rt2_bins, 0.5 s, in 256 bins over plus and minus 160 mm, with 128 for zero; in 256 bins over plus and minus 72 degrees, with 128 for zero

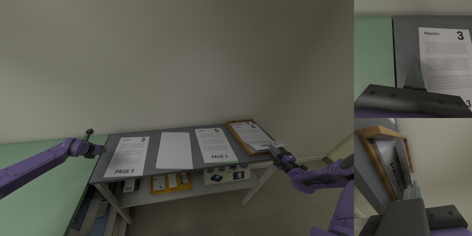R 519 -651 938, 99 -9 -6, 6 0 100, 2. L 654 355 930, 55 -15 -82, -27 -96 0, 0. Base. Camera 137 -13 1509, 80 -12 -59, -15 -99 0

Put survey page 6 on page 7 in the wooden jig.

0 125 128 121 128 128 128 255 128 128 128 128 128 128 255 128 128 128
